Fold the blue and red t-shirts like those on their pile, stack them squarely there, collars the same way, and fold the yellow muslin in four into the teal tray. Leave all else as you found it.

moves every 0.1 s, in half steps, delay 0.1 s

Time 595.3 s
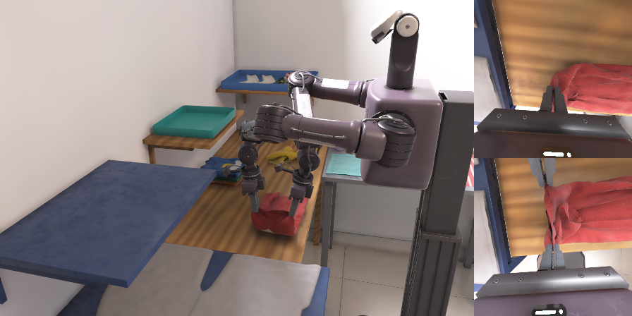C522 R548684562478597504530503595002e565585627 L517684571511599493530503595004e528582513

B500447499
B500443500
B500442500
B500444501
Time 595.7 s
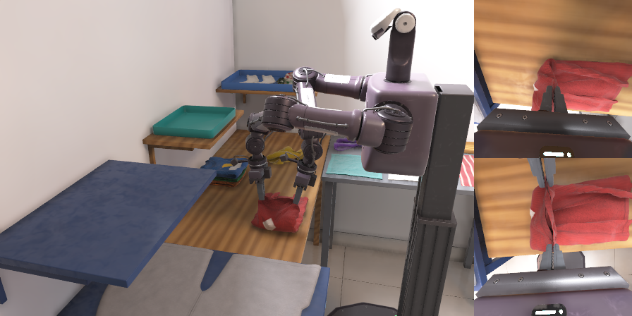C522 R555684585478597503530504595002e572585648 L525684594511599492530504595004e535582534

B499449500
B499457500
B500466500
B500477500
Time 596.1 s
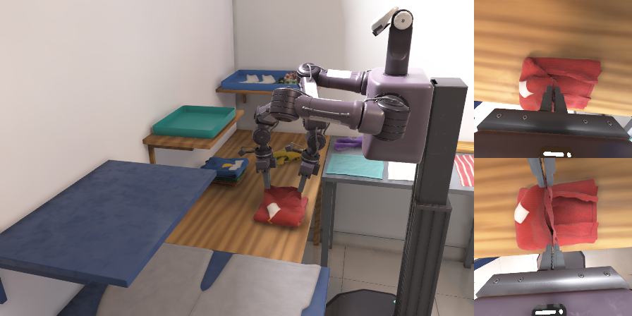C522 R562684607478597503530504595002e579585670 L532684616511599492530504595004e542582555

B500490500
hold
R502498493
hold
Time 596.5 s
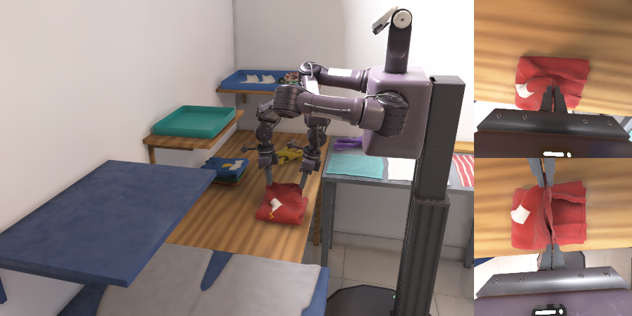C522 R564684612478597503530504595002e580585675 L533684621511599493530504595004e544582561

hold
hold
hold
hold
